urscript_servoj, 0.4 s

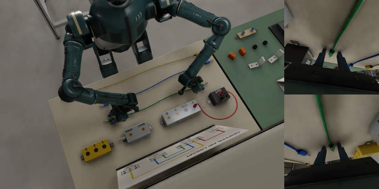R joints 95 25 -127 102 80 -91 -10, 415 -237 16, -1 -60 -80, 100 -2 0, 36. L joints 92 40 -122 104 68 -93 -23, 429 313 16, 2 60 -80, -100 3 0, 36. Torso joints 365. Base. Camera 816 -213 1267, -35 14 -93, 40 92 -1
servoj([1.6606, 0.4338, -2.2140, 1.7734, 1.3923, -1.5945, -0.1803]) # right
rq_move(172) # right
servoj([1.5973, 0.6928, -2.1323, 1.8070, 1.1785, -1.6251, -0.3930]) # left
rq_move(172) # left
set_torso([0.365])
set_base([0.000, 0.000, 0.0000])

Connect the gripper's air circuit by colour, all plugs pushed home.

servoj([1.6602, 0.4330, -2.2134, 1.7715, 1.3930, -1.5950, -0.1818]) # right
rq_move(255) # right
servoj([1.5932, 0.6929, -2.1338, 1.8030, 1.1724, -1.6193, -0.3904]) # left
rq_move(255) # left
set_base([0.000, 0.000, -0.0002])
